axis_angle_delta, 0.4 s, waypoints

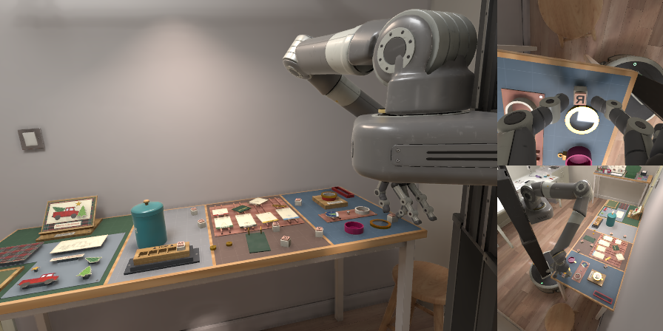R 38 -454 44, -1 0 -100, -62 78 1, 33, tips 0 -29 176, 30 124 157, 0 27 178, -30 125 157. Base. Camera 159 572 433, 37 -91 -21, -93 -36 -7

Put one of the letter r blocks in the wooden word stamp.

position: 0.1 0.0 -1.2; rotation: -0.60 0.48 -0.64 0.2; gripper: 1.1; thumb: 0.0 1.2 0.0; index: 0.0 -0.1 0.1; middle: 0.0 -1.1 0.0; ring: 0.0 0.0 0.0
base: 0.0 0.0 0.0
